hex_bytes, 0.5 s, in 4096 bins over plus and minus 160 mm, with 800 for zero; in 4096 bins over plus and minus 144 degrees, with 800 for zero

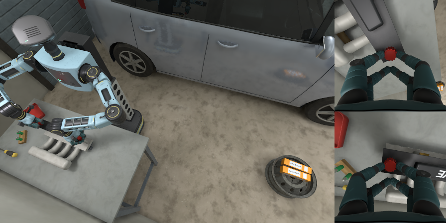R -944 973 445, 0 100 -1, 99 0 -17, 20, tips 18 -18 130, 19 19 131, -19 6 126, -19 -5 126. L -619 974 335, 0 100 0, 73 0 68, 21, tips 18 18 131, 19 -18 131, -19 -5 126, -19 6 126. Base. Camera 1950, -6 88 47, 100 6 0

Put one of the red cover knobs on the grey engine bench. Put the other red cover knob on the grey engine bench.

87C8DA8018007FF481F328008008008008008008008008008008008008808D17FE803802480F2E800800800800800800800800800800800800800800800
